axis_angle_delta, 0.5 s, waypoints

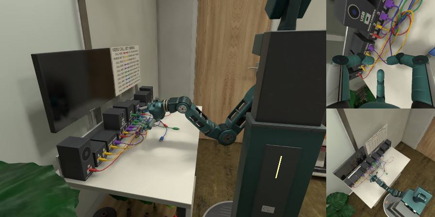R -13 588 127, -1 67 -74, -9 -74 -67, 32, tips 0 -25 136, 21 12 136, -21 12 136. Base. Camera -822 285 535, 91 22 -35, 23 -97 -1

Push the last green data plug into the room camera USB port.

position: 10.2 -6.4 -2.6; rotation: -0.42 -0.04 -0.91 11.8; gripper: 3.4; thumb: 0.0 0.0 0.0; index: 0.1 0.0 0.0; middle: 0.0 0.0 0.0
